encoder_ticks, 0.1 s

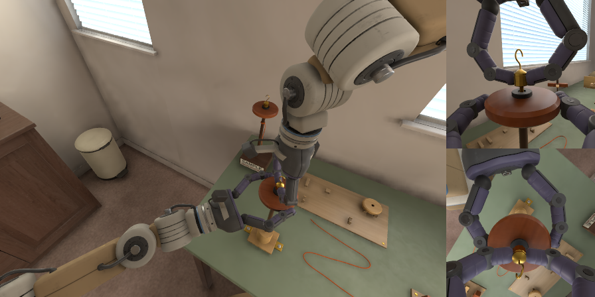R joints 126 24 -112 126 -66 22 -159, 307 -183 283, 0 0 -100, 98 -18 0, 10, tips 0 -15 130, 0 11 130. L joints 35 9 -75 89 -6 14 125, 307 -184 263, 8 -99 14, -100 -9 0, 76, tips 0 48 146, 0 -44 147. Torso joints 524. Base. Head -12 46. Camera 98 -18 654, 68 -14 -72, -21 -98 0
3485,2324,779,3483,1295,2301,233,10,0,-15,130,0,11,130,2443,2153,1193,3060,1979,2211,3470,76,0,48,146,0,-44,147,524,0,0,2048,1911,2572

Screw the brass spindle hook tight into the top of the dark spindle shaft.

3479,2323,776,3483,1297,2294,233,0,0,-6,125,0,-3,123,2443,2154,1193,3059,1978,2211,3470,61,0,22,142,0,-8,138,524,0,0,2048,1912,2571
